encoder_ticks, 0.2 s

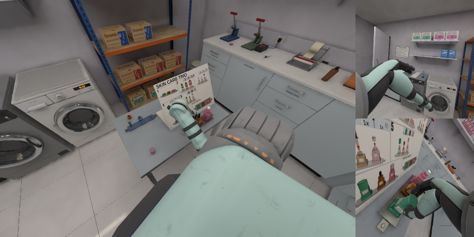R joints -3 7 14 122 30 -151 134, 273 -431 95, 0 0 -100, -19 -98 0, 38, tips 12 14 104, 20 65 105, 5 65 105. L joints -46 55 69 130 118 -44 49, 284 453 470, 65 -61 -46, -76 -51 -40, 81, tips 13 10 103, 18 -89 104, 3 -89 105. Torso joints 410. Base. Head -49 51. Camera 44 -56 657, 41 -47 -78, -75 -66 1
2012,2130,2203,3434,2394,331,3576,38,12,14,104,20,65,105,5,65,105,1530,2677,2831,3532,3385,1544,2601,81,13,10,103,18,-89,104,3,-89,105,410,0,0,2048,1495,2629

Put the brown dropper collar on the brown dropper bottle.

2041,2104,2227,3467,2409,262,3572,39,12,13,104,20,67,105,5,66,105,1530,2677,2831,3531,3386,1544,2601,81,13,10,103,18,-89,104,3,-89,105,410,0,0,2048,1496,2629
